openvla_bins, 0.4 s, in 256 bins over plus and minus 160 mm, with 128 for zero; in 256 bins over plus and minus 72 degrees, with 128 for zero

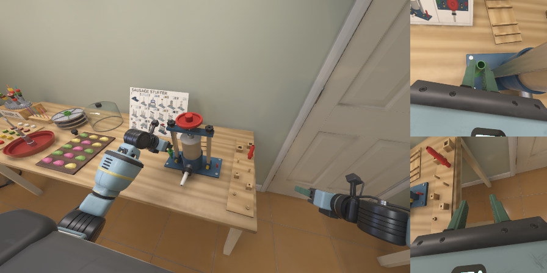R 378 206 519, -11 7 99, 96 26 9, 44. L -189 47 711, 32 19 93, 88 31 -37, 14. Base. Head 14 40. Camera 1364, 0 -77 -64

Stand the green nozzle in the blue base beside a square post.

128 128 128 128 128 128 102 128 134 133 128 128 128 1 128 128 128 128 128
